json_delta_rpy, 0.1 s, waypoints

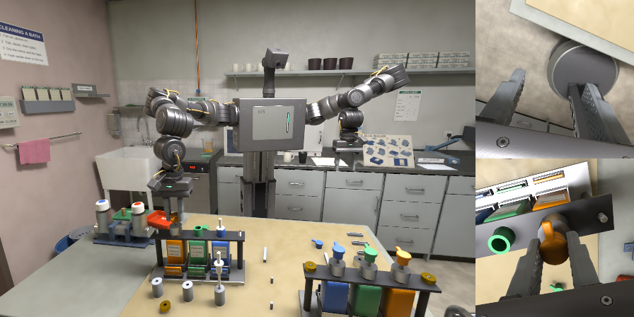R 579 -469 203, 1 0 -100, -25 -97 0, 26. L 397 237 261, 0 0 -100, -18 -98 0, 60. Base. Camera 1252 -407 553, -95 19 -25, 20 98 0

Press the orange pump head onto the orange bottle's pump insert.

{"right": {"position": {"x": -0.5, "y": -0.8, "z": 2.9}, "rotation": {"roll": -0.1, "pitch": 0.3, "yaw": 0.7}, "grip": 0.00}, "left": {"position": {"x": 1.3, "y": -0.8, "z": 0.4}, "rotation": {"roll": -0.1, "pitch": 0.0, "yaw": 0.0}}}
